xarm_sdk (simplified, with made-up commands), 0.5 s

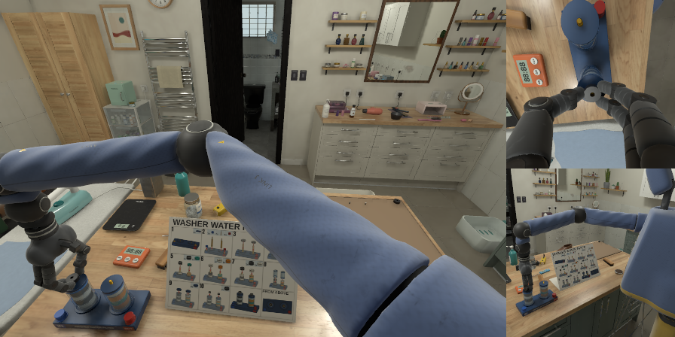R 685 384 165, 0 1 -100, -87 50 0, 19, tips 0 -21 176, 15 21 178, -15 20 178. Base. Camera 145 -23 780, 83 -22 -51, -25 -97 0
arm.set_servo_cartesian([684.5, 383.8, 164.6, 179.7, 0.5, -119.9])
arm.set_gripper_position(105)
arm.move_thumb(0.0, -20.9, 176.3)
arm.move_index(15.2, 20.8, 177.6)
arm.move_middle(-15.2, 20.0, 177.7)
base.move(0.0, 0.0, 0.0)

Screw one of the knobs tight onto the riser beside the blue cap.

arm.set_servo_cartesian([682.5, 382.2, 162.2, 179.7, 0.0, -173.6])
arm.set_gripper_position(22)
arm.move_thumb(0.0, -9.3, 172.4)
arm.move_index(15.2, 13.2, 175.1)
arm.move_middle(-15.2, 11.1, 174.8)
